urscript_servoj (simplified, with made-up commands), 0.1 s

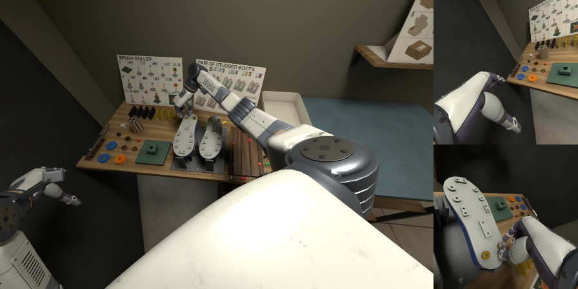R joints 56 26 -26 45 73 -90 -81, 660 -284 133, -1 0 -100, 17 99 0, 11, tips 15 28 124, 15 65 126, 6 44 74, -10 40 66, -22 39 60. L joints 19 18 -10 135 12 -102 28, 498 198 252, 18 -9 -98, -98 -8 -18, 96, tips 15 12 123, 21 -106 124, 4 -106 125, -13 -107 122, -28 -104 102. Torso joints 816. Base. Head -40 54. Camera 108 -45 670, 45 -37 -81, -64 -77 0
right: servoj([0.9855, 0.4541, -0.4486, 0.7767, 1.2668, -1.5771, -1.4076])
right: rq_move(225)
right: set_thumb([0.015, 0.028, 0.124])
right: set_index([0.015, 0.065, 0.126])
right: set_middle([0.006, 0.044, 0.074])
right: set_ring([-0.010, 0.040, 0.066])
right: set_little([-0.022, 0.039, 0.060])
left: servoj([0.3328, 0.3153, -0.1759, 2.3534, 0.2128, -1.7882, 0.4806])
left: rq_move(0)
left: set_thumb([0.015, 0.012, 0.123])
left: set_index([0.021, -0.106, 0.124])
left: set_middle([0.004, -0.106, 0.125])
left: set_ring([-0.013, -0.107, 0.122])
left: set_little([-0.028, -0.104, 0.102])
set_torso([0.816])
set_base([0.000, 0.000, 0.0000])
set_head([-0.6894, 0.9479])

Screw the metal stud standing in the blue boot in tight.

right: servoj([0.9858, 0.4536, -0.4480, 0.7730, 1.2662, -1.5757, -1.4105])
right: set_middle([0.007, 0.044, 0.075])
left: servoj([0.3328, 0.3150, -0.1747, 2.3513, 0.2142, -1.7867, 0.4801])
